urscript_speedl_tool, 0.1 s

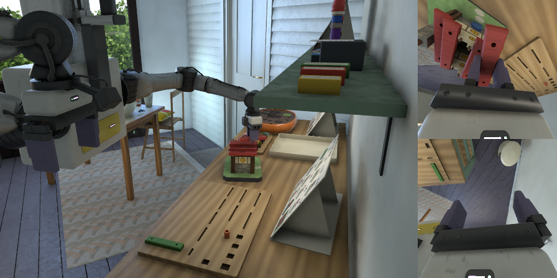R -229 189 488, 0 100 0, -27 0 -96, 94. L 188 493 1402, 0 100 0, 21 0 -98, 27. Base. Camera 690, -1 34 94, 100 2 0

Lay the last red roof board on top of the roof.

speedl(in_tool([0.000, 0.000, 0.000, 0.00, 0.00, 0.00]), a=5) # right
rq_move(0) # right
speedl(in_tool([-0.068, -0.155, -0.018, 0.00, 0.01, 0.68]), a=5) # left
rq_move(255) # left
set_base([0.000, 0.000, 0.00])
